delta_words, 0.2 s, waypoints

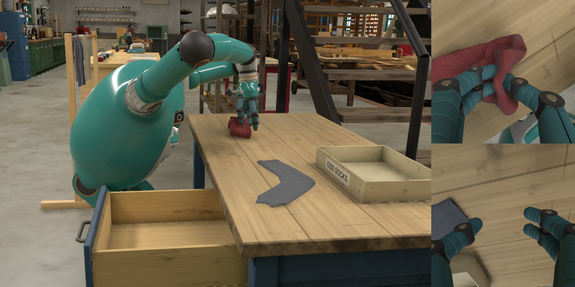R 138 311 1484, 17 99 3, 1 -3 100, 51, tips 0 -35 145, 12 33 146, -12 33 146. L 109 352 1727, -10 96 -24, -40 -26 -88, 2, tips 0 6 145, 12 -13 146, -12 -13 146. Base. Camera 1240, 0 25 97, 100 -2 0

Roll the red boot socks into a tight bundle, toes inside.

R right 0 tipaway 0 open 1t500500500i500500500m500500500 L right 2 down 1 away 18 tipnear 6 ccw 6 tipleft 2 close 2t500476485i500520491m500520491 B500500500
